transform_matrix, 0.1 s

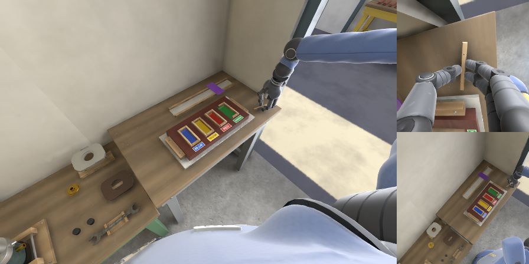R 752 -557 29, 13 3 -99, -97 -18 -13, 5, tips 0 -14 176, 15 14 178, -15 14 178. Base. Head -13 53. Camera 129 -26 742, 58 -13 -80, -23 -97 0
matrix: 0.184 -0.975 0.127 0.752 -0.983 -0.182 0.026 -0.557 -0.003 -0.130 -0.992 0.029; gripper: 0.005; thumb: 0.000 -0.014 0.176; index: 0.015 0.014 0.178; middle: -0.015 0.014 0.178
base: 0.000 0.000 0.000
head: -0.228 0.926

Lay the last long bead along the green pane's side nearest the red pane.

matrix: 0.206 -0.971 0.126 0.749 -0.979 -0.203 0.030 -0.556 -0.004 -0.129 -0.992 0.060; gripper: 0.000; thumb: 0.000 -0.006 0.172; index: 0.015 0.007 0.175; middle: -0.015 0.007 0.175
head: -0.228 0.924
